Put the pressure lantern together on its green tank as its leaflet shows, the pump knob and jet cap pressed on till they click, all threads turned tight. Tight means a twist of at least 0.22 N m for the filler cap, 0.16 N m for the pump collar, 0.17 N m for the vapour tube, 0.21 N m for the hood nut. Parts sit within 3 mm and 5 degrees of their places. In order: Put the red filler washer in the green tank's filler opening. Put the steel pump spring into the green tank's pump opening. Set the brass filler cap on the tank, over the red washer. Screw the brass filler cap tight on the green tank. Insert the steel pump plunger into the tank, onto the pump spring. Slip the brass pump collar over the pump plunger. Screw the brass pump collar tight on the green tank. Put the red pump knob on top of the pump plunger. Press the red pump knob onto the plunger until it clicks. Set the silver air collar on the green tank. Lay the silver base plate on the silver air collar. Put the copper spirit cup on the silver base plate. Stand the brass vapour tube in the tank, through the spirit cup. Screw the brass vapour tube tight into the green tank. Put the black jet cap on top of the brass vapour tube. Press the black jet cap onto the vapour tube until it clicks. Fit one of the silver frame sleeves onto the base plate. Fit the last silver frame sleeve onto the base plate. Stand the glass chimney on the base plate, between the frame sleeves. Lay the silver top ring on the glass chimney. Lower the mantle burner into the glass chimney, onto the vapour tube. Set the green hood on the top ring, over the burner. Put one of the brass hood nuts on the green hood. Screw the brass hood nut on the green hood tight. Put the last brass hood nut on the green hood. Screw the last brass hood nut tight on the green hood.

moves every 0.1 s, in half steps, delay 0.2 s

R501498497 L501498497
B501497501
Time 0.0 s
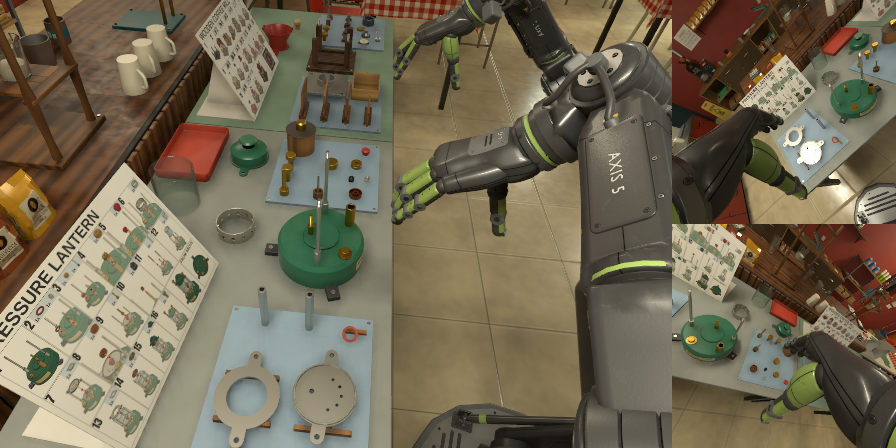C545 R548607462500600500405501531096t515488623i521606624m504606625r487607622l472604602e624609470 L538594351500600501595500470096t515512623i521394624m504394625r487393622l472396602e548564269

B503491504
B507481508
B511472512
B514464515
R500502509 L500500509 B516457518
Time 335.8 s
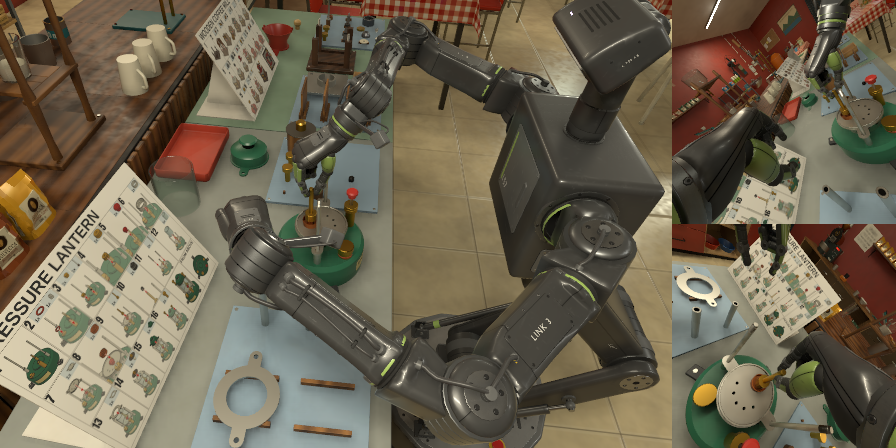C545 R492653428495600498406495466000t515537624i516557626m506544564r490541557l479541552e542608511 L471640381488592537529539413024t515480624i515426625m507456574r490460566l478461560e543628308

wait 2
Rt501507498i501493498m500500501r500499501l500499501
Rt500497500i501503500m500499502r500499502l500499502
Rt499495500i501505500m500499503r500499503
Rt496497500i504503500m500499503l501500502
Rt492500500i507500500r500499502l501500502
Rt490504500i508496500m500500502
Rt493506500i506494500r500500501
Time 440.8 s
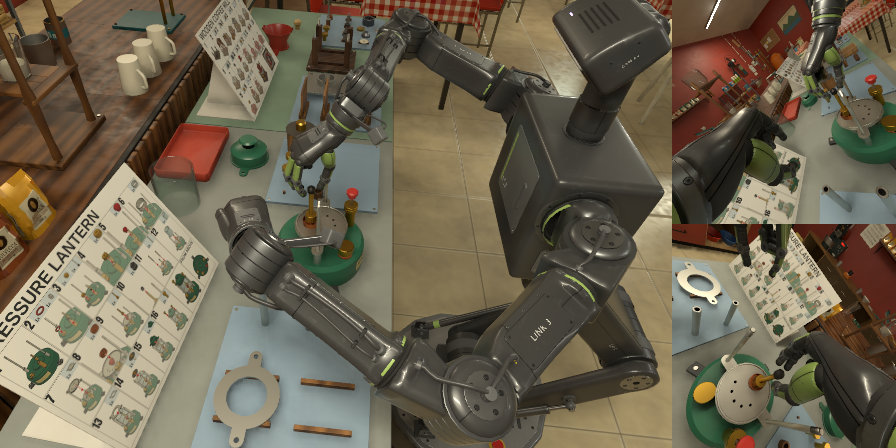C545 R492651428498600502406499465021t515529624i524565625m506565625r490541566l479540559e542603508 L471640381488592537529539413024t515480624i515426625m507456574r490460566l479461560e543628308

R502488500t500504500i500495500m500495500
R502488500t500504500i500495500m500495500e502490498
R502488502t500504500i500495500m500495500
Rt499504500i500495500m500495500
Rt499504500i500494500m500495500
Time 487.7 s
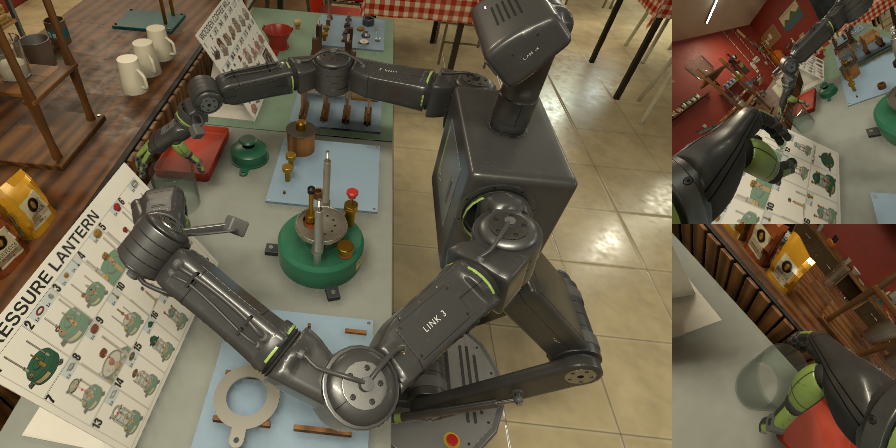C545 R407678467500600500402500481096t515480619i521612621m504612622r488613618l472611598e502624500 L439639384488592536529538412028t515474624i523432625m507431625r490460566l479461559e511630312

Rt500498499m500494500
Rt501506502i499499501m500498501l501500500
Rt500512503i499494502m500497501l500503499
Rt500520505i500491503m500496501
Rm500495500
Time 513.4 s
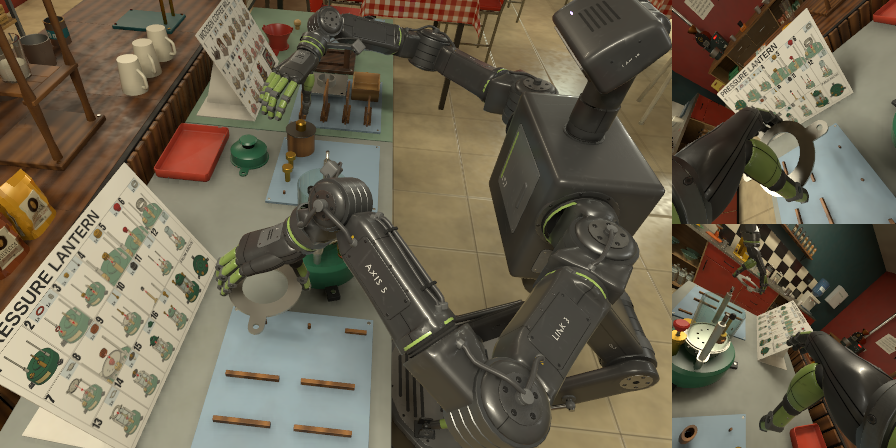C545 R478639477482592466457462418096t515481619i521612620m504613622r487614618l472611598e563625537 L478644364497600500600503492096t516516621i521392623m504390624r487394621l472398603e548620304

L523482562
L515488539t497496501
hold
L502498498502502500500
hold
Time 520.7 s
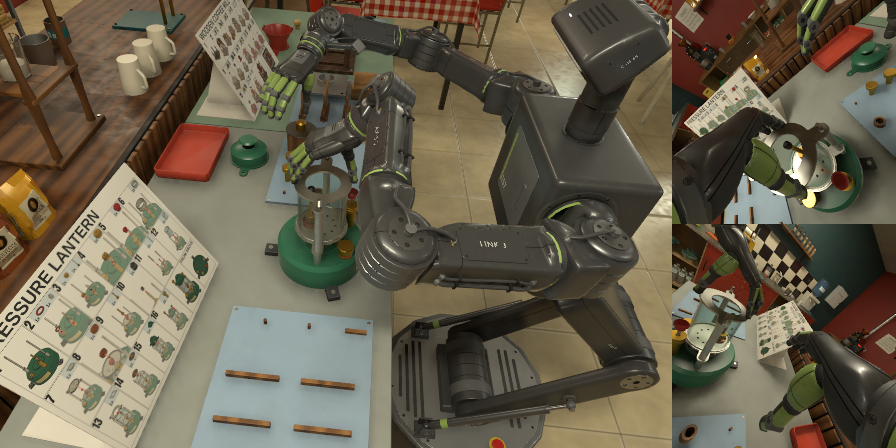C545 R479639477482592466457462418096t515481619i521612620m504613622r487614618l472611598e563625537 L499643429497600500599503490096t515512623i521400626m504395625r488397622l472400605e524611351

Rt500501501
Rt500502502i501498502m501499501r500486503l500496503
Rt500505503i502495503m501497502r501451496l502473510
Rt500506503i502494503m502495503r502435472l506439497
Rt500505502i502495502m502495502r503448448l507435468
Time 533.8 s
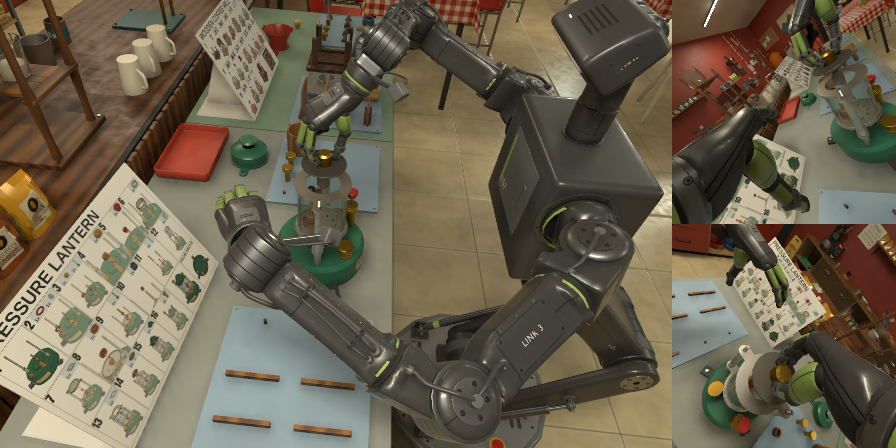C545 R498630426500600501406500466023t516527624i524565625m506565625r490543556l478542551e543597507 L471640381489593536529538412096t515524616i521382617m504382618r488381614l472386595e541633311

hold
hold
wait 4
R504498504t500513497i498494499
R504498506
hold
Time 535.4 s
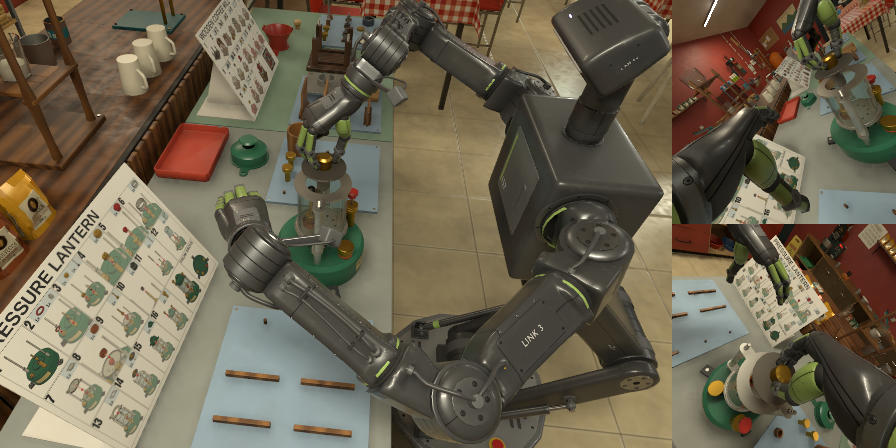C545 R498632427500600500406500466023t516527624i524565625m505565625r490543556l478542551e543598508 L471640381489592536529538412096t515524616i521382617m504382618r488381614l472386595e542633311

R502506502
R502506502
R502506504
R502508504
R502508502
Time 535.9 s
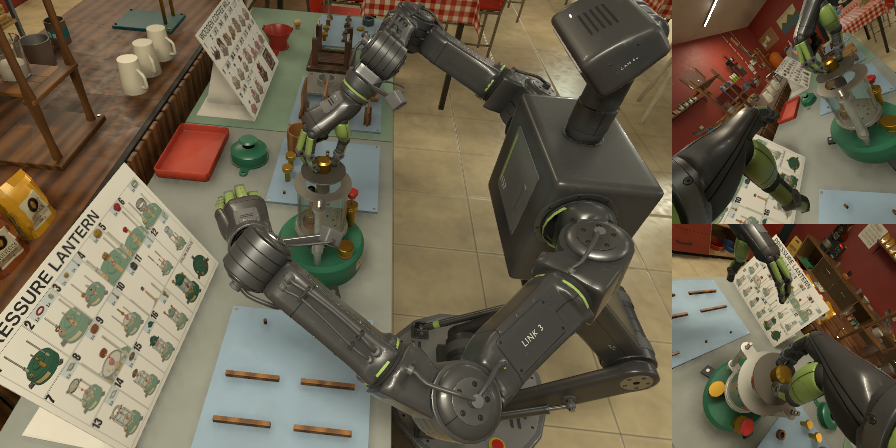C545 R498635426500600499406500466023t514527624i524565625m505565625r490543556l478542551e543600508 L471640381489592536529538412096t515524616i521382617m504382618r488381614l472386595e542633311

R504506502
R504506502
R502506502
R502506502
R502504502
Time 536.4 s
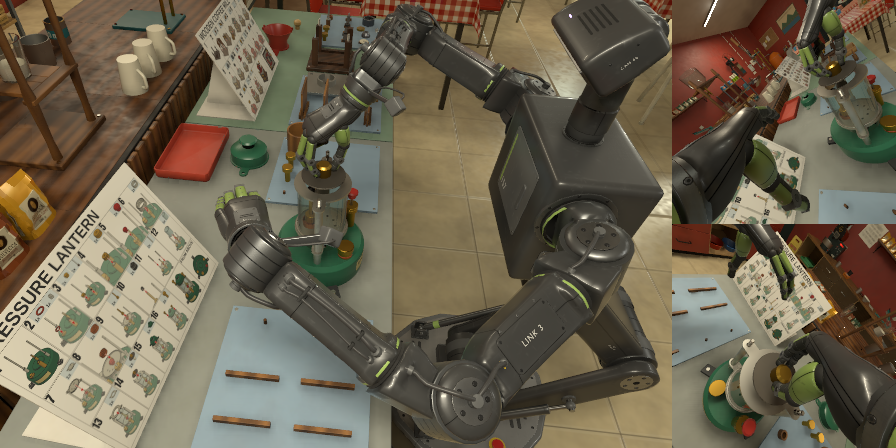C545 R498637427500600499406500466023t514527624i524565625m505565625r490543556l478542551e543601509 L471640381489592536529538412096t515524616i521382617m504382618r488381614l472386595e542633311

R502504502
R502502502
R502502502
R502502502
R504502502
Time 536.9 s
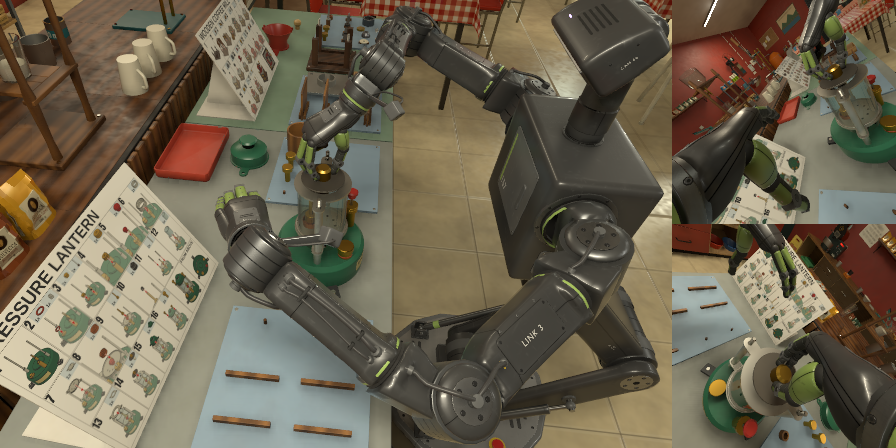C545 R498639427500600499406500466023t514527624i524565625m505565625r490543556l478542551e543602509 L471640381489592536529538412096t515524616i521382617m504382618r488381614l472386595e542633311

R504502502
R502502502
R502502502
R502502502
R502502502
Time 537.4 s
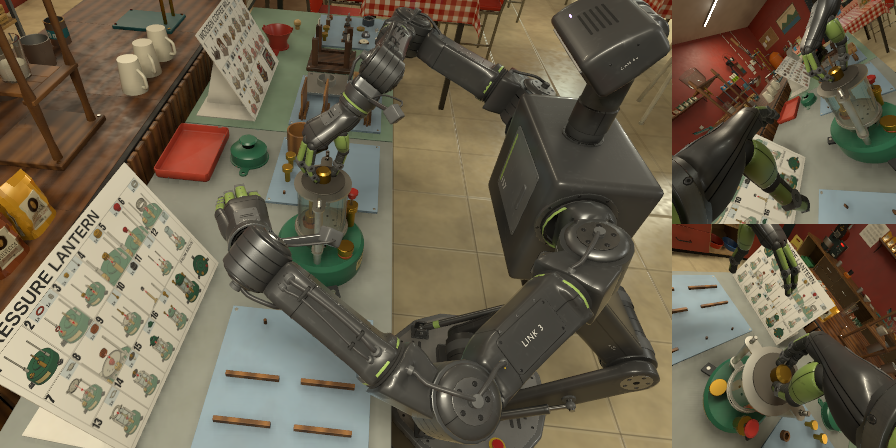C545 R498641427500600499406500466023t514527624i524565625m505565625r490543556l478542551e542603509 L471640381489592536529538412096t515524616i521382617m504382618r488381614l472386595e542633311

hold
R502502502
R502502502
R502496502
hold
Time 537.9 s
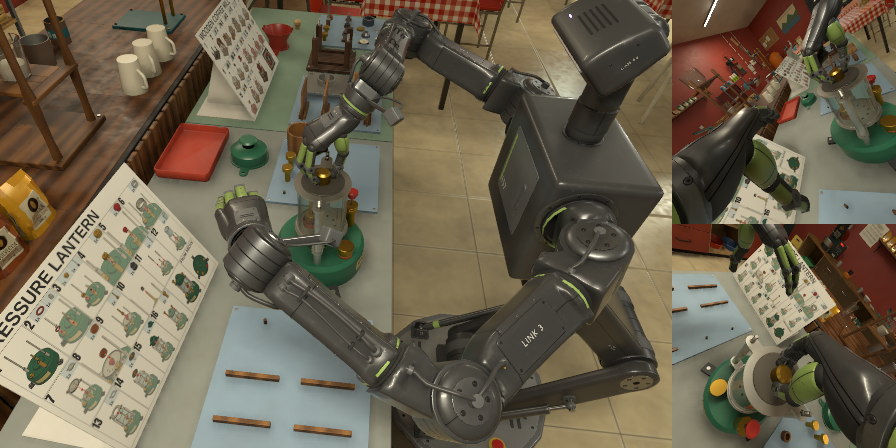C545 R498642426500600499406499466023t514527624i524565625m505565625r490543556l478542551e542604509 L471640381489592536529538412096t515524616i521382617m504382618r488381614l472386595e542633311

R502498502
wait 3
Rt501511497m500493497
Rt500505499i500497499m500497499
Rt500499500i500501500m500501500
Rt500498500i500503500m500503500
Rt500496500i500505500m500505500
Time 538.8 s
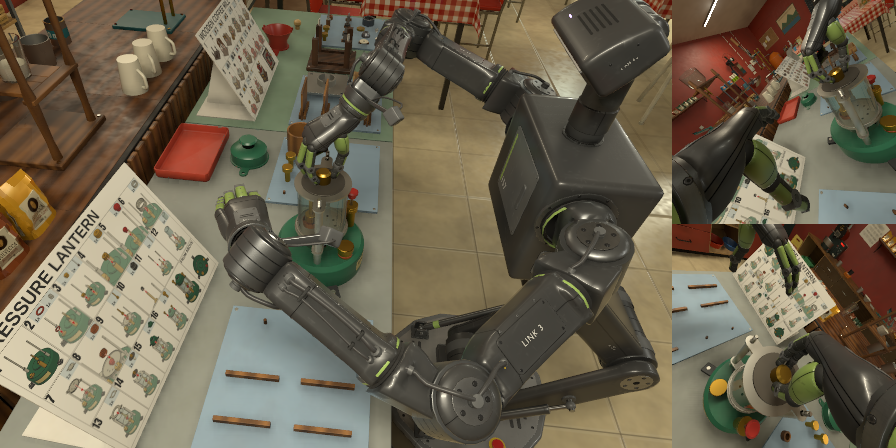C545 R498642426500600499406500466024t514526624i524565625m505565625r490543556l478542551e542604509 L471640381489592536529538412096t515524616i521382617m504382618r488381614l472386595e542633311

Rt500491500i500510500m500509500r500499502l500499501
Rt501494500i500508500r500498506l501498505
Rm501504500r500498504l500499504
Rr500497504l501499506
R502488502r500498504
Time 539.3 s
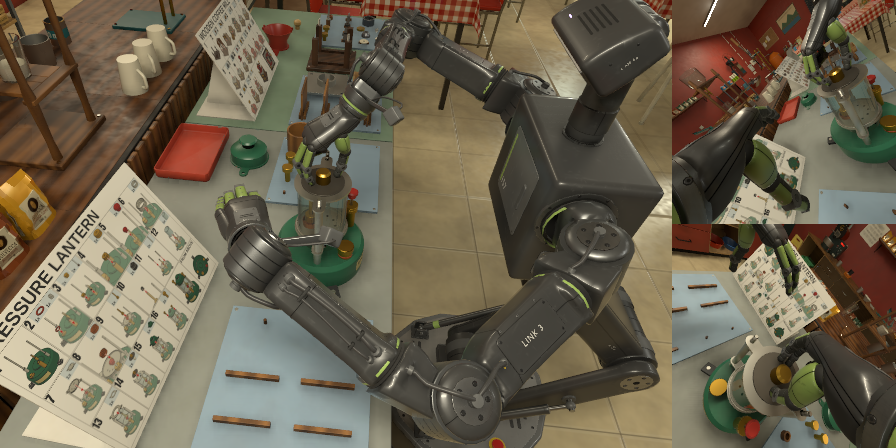C545 R498642427500600499406500466042t515518624i524575625m506575625r490542559l478540554e542604509 L471640381489592536529538412096t515524616i521382617m504382618r488381614l472386595e542633311

R502472502l501499504
R502468502r500500502l500500502
R504476502r500500502l500500501
R502486502
Rr500501501
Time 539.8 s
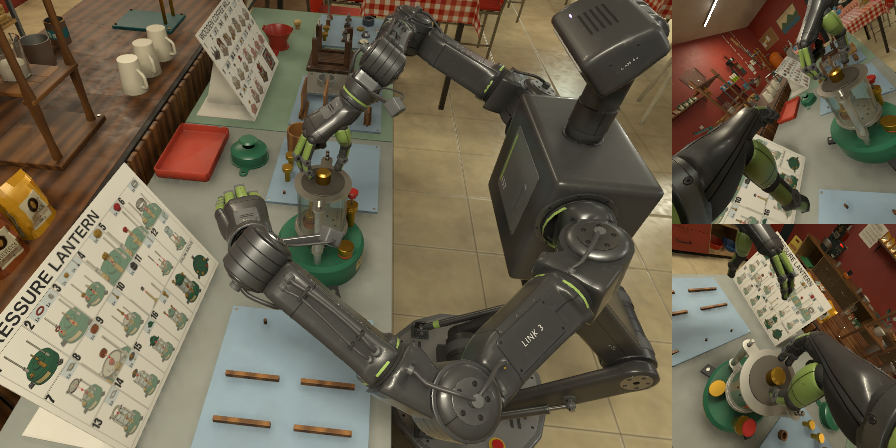C545 R498637426500600499406500466042t515518624i524575625m506575625r490539564l479539559e543602509 L471640381489592536529538412096t515524616i521382617m504382618r488381614l472386595e542633311

Rr500501501
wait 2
Rt500497501i500505500m500501500
Rt500482501i500521498m500513500r500499506l500500502
Rt499465496i499536493m499527497r497514534l500502521
Rt500455485i497542485m498543488r495552548l496527543
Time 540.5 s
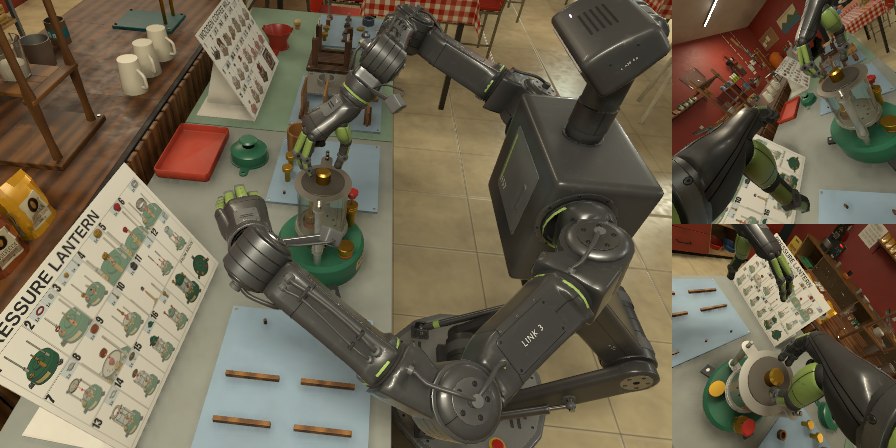C545 R498636426500600499406500466044t515517624i524577625m506576625r490540566l479539559e543601508 L471640381489592536529538412096t515524616i521382617m504382618r488381614l472386595e542633311

Rt500465482m498538485r496585529l490568533
Rt500480486i498518489r498568506l489578504
Rt500493492i500508494m499512492r502539489l494553484
Rt500498497r502515492l501520485
Rt500502501i500497502m500499502r502503500l503502498
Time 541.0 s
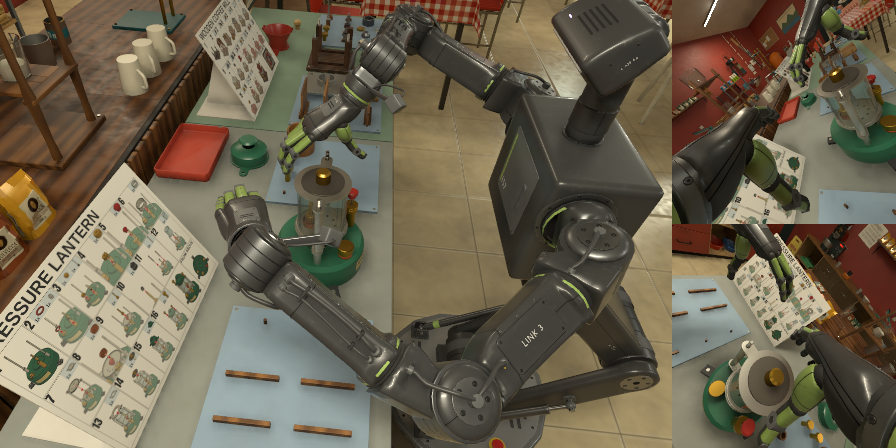C545 R498636426500600499406500466096t515466609i521626610m504625612r485616612l470602602e543601508 L471640381489592536529538412096t515524616i521382617m504382618r488381614l472386595e542633311

R496508524500504500500t500509509i500488510m500489510r501489509l503491508
R484524555500506500500t500511510m500488510l502495505
R476536576500508500500t500510508i500488509m500488509r500489508l501495504
R473542586500510500500t500508504i500494504m500494504r500495503l500497503
R473544590500512500500t500506502i500496502m500496502r500497502e530530552
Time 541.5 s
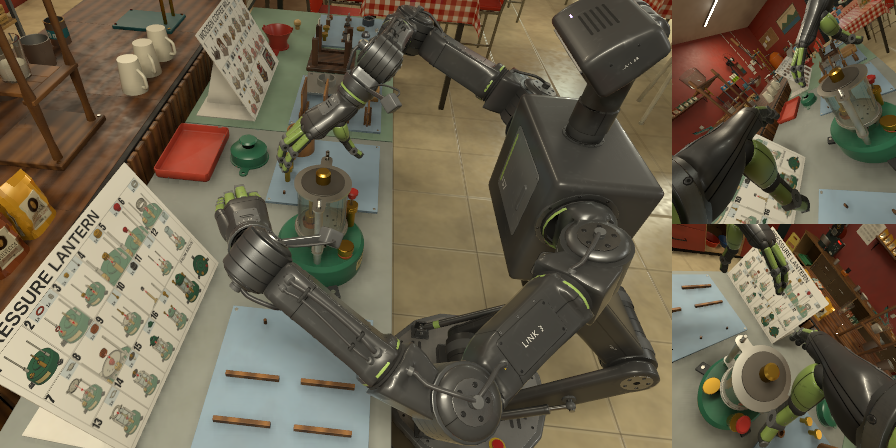C545 R497638430500600499405500467096t515469612i521622614m504623615r488622612l471615594e544603513 L471640381489592537529538412096t515524616i521382617m504382618r488381614l472386595e542633311

R471542591500512500500t500501501i500498501e534524549
R469542587500510500500t500498498i500496502m500497501
R467544587500510500500t500496498i500499500m500499500
R465544587500512500500t500501500
R463542585500512500500t500506503i500498501m500499500
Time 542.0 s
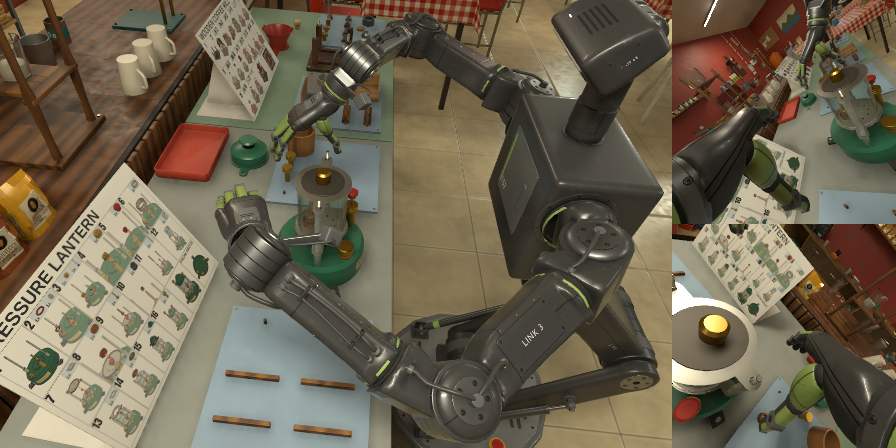C545 R488651456500600499402500478096t515478618i521612620m504613621r488614617l471611598e553612527 L471639381489592536529538412096t515524616i521382617m504382618r488381614l472386595e542633311

R458542582500512500500t500503502i500501500m500501500
R454544580500512502500t500502501i500501500m500499501
R450544578502512502500t500499499m500501500
R448544576502510500500t501500500e498514498
R446544573500510500500t500499500
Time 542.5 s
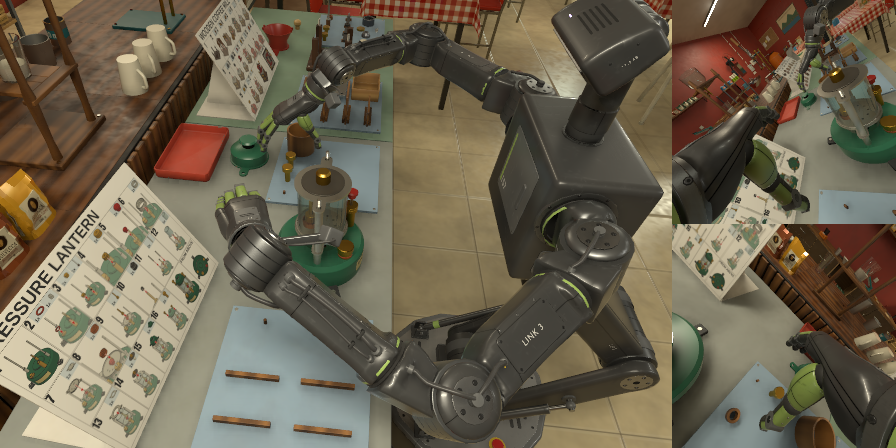C545 R478663477501600499401501488096t515481619i521611621m504613621r488614617l471611598e558620533 L471639381489593536529538412096t515524616i521382617m504382618r488381614l472386595e542633311

R441540571500512502500
R439542569500512502500
R439542567500512502500
R443538561500510502500
R446534556502510502500
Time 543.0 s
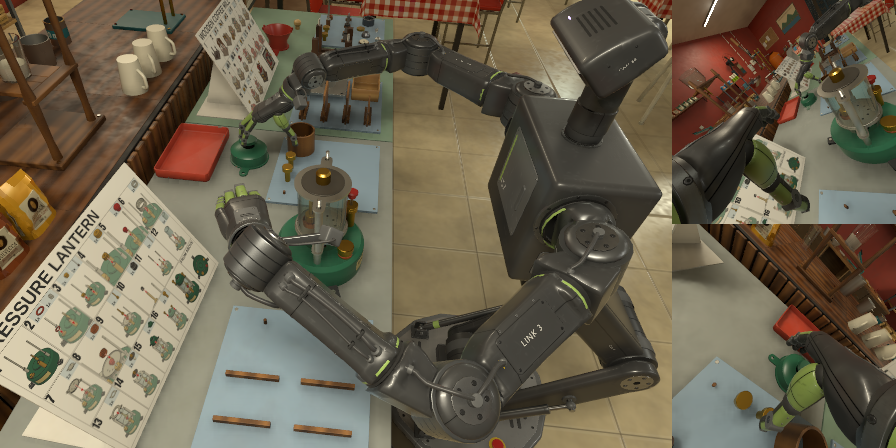C545 R460677500501600499400501499096t515480619i521612620m504613621r488614617l471611598e555626530 L471639381489593536529538412096t515524616i521382617m504382618r488381614l472386595e541634311

R454530548502508502500
R463522537500506502500
R474516526500506502500
R483510517
R491504511
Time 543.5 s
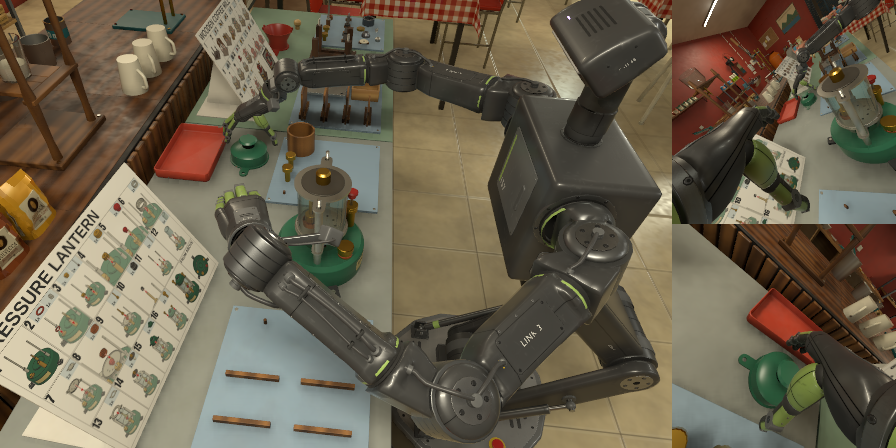C545 R447686514501600500400501507096t515480619i521612620m504613621r488614617l471611598e546632520 L471640381489593536529538412096t515524616i521382617m504382618r488381614l472386595e541634311

R498500504
hold
R502498500
hold
hold
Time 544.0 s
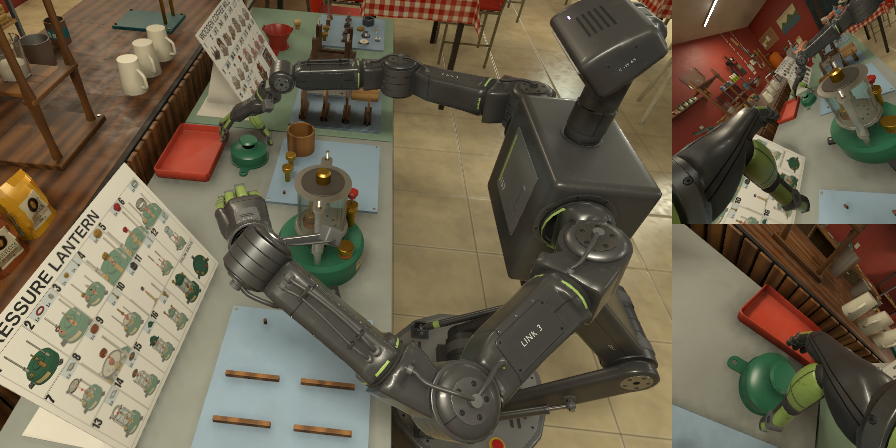C545 R444689518501600500400501509096t515480619i521612620m504613621r488614617l471611598e543633516 L471639381489593536529538412096t515524616i521382617m504382618r488381614l472386595e541634311

hold
hold
R504496498
R504496496
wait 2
R506512500
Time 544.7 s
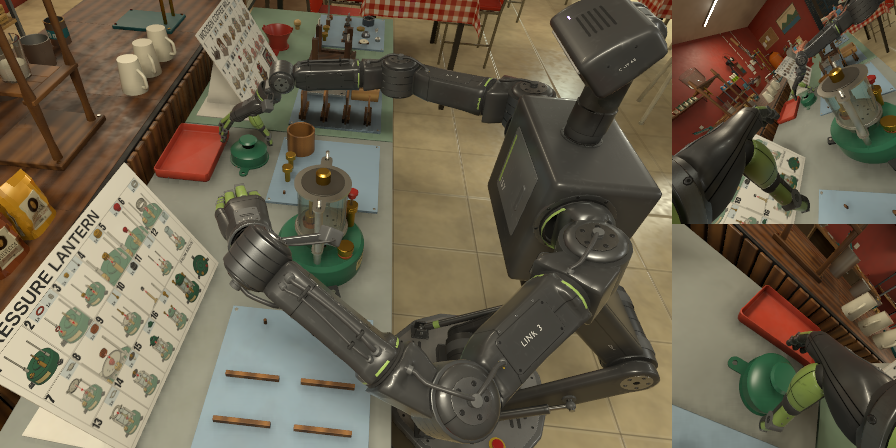C545 R444689518500600500400500509096t515480619i521612620m504613621r488614617l471611598e543633516 L471640381489593536529538412096t515524616i521382617m504382618r488381614l472386595e541634311

R508526499
R506534502e500512496
R504532500500502502500e497512490 Le498496502
R502524500e497514490
R502518500
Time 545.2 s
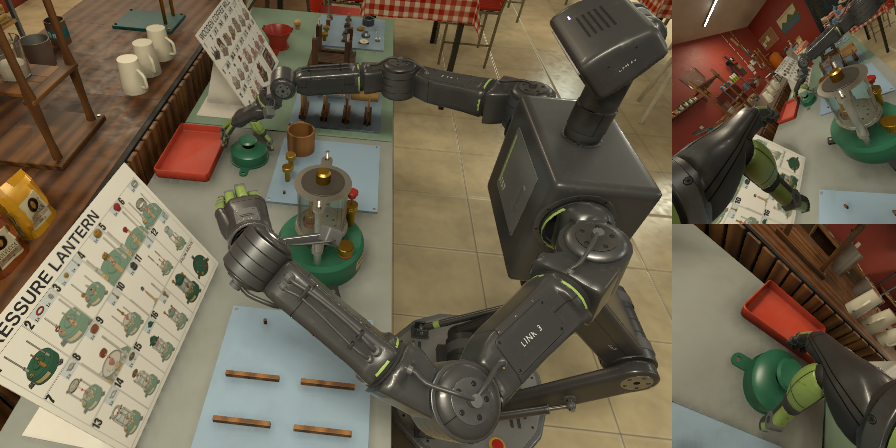C545 R444694518501600500400501509096t515480619i521612620m504613621r488614617l471611598e544635516 L471640381489593536529538412096t515524616i521382617m504382618r488381614l472386595e541634311

hold
hold
R504496500
hold
Rt500505503i500495503m500494503r500494503l500495503
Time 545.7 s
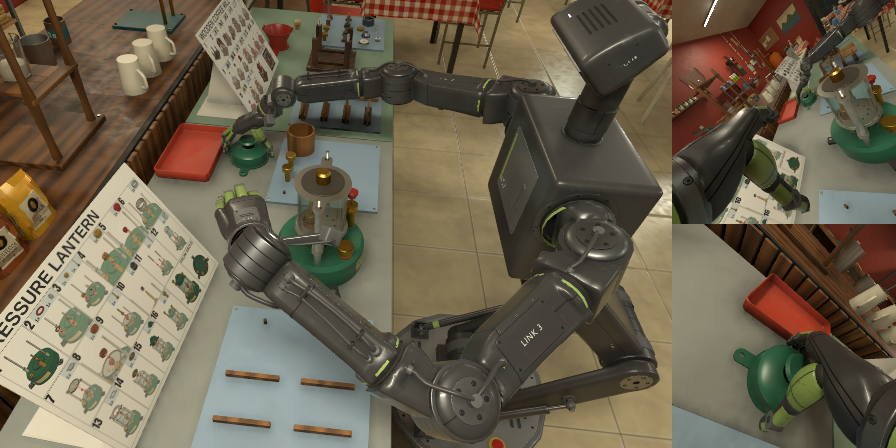C545 R444698518500600500400500510096t515480619i521612620m504613621r488614617l471611598e544637516 L471640381489593536529538412096t515524616i521382617m504382618r488381614l472386595e542634311

Rt500512505i500489505m500488504r500488504l501491506
Rt500513505i500488504m500488503r500488503l501491506
Rt500512503m500490501r499491501l500492505
Rt500502501i500501500m500498501r499497501l500497502
Rt500510502i500499501m500496501r500498501
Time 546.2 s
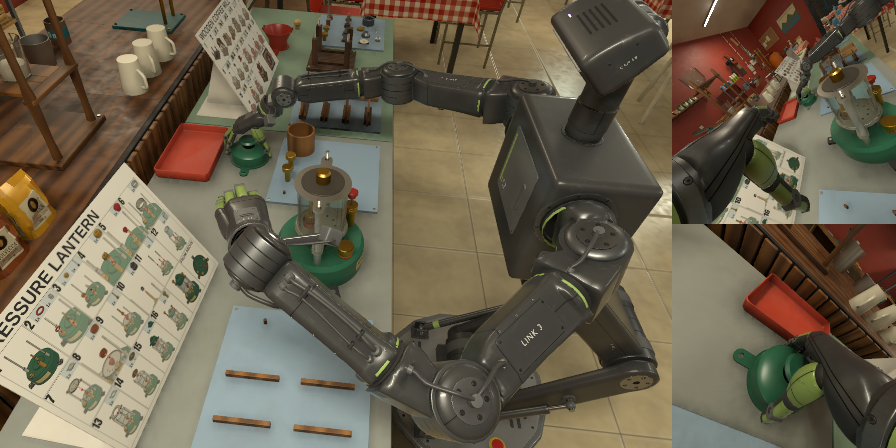C545 R444698518500600500400500510096t515488623i521604624m504604625r488602621l472602604e544637516 L471639381489593536529538412096t515524616i521382617m504382618r488381614l472386595e542634311

Rt500519503i500493502m500494501
Rt500523504i499489503m500493501
Rt500522504i499487504m500488500r500497500l500499501
Rt500523504i499486504l500497501
hold
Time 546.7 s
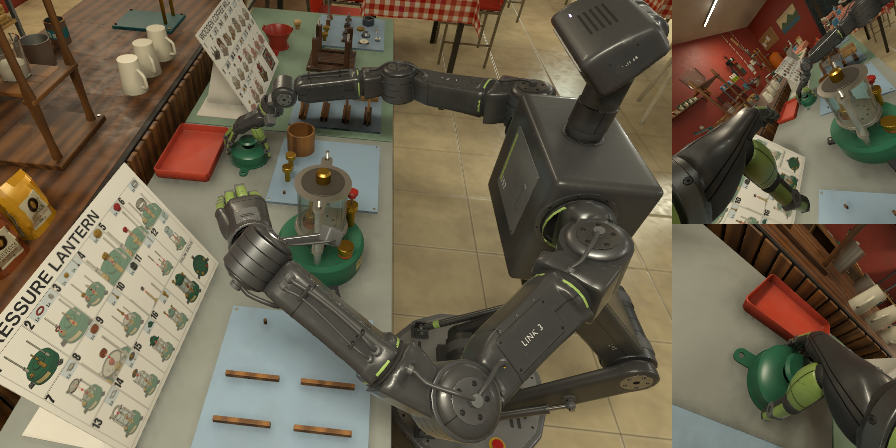C545 R444698518499600500400499510096t515490623i521605624m504604625r487601622l472599605e544637516 L471639381489593536529538412096t515524616i521382617m504382618r488381614l472386595e541634311

R504500500500500498500r501497501
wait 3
R504498500t499525504m501490500r501498500
R504496500
R504492500
R504488500
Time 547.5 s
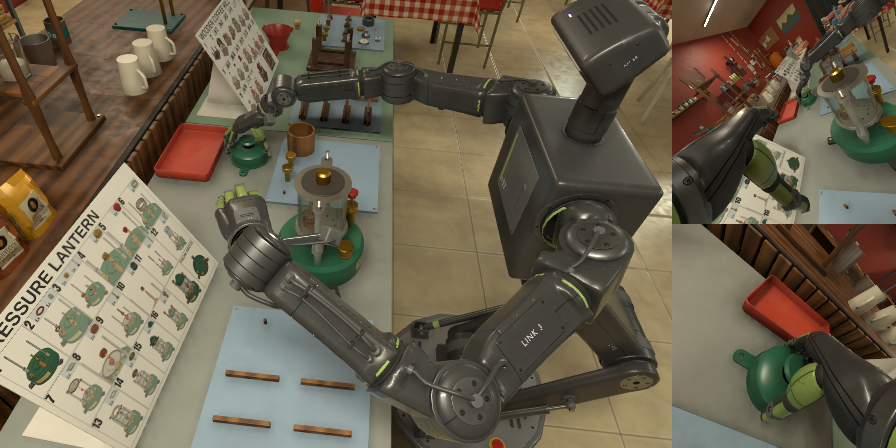C545 R444698518499600500400499510096t515489623i521605624m503603625r488600622l472596606e544637516 L471640381489593536529538412096t515524616i521382617m504382618r488381614l472386595e541634311

R504482500
R504480500
R502482500
R502486500
R502488498
